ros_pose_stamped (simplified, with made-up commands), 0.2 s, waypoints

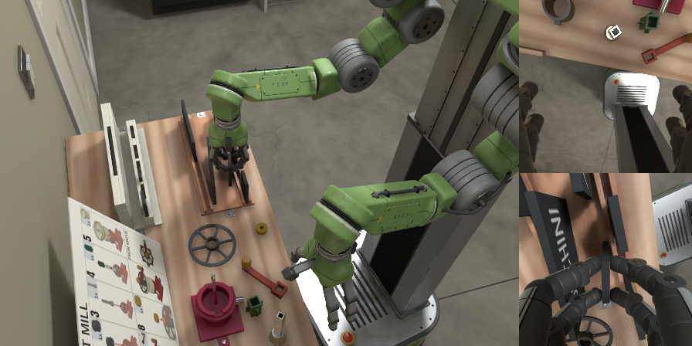R 407 -225 951, 0 0 -100, -92 38 0, 6, tips 18 -10 147, 18 11 147, -18 11 147, -18 -11 147. L 405 217 1085, 0 0 -100, 0 -100 0, 126, tips 18 74 147, 18 -74 147, -18 -74 147, -18 74 147. Base. Camera 711 542 2009, -27 -53 -80, -90 43 2
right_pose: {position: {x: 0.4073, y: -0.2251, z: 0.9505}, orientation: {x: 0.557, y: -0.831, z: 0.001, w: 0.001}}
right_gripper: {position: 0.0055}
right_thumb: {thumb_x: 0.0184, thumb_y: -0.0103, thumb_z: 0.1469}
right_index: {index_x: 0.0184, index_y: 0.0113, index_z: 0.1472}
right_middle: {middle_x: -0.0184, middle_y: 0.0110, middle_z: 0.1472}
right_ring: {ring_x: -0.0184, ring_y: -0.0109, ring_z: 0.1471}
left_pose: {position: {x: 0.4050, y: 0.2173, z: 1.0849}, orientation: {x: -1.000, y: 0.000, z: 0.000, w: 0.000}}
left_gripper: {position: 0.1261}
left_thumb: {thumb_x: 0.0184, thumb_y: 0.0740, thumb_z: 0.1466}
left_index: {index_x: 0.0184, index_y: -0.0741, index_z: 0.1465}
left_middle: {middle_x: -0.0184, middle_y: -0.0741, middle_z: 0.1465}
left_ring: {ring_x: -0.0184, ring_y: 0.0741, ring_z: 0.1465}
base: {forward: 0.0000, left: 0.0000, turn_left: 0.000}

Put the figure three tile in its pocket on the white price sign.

right_pose: {position: {x: 0.4075, y: -0.2251, z: 0.9549}, orientation: {x: 0.557, y: -0.831, z: 0.001, w: 0.001}}
right_gripper: {position: 0.0000}
right_thumb: {thumb_x: 0.0184, thumb_y: -0.0073, thumb_z: 0.1450}
right_index: {index_x: 0.0184, index_y: 0.0058, index_z: 0.1448}
right_middle: {middle_x: -0.0184, middle_y: 0.0055, middle_z: 0.1447}
right_ring: {ring_x: -0.0184, ring_y: -0.0054, ring_z: 0.1447}
left_pose: {position: {x: 0.4051, y: 0.2175, z: 1.0848}, orientation: {x: -1.000, y: 0.000, z: 0.000, w: 0.001}}
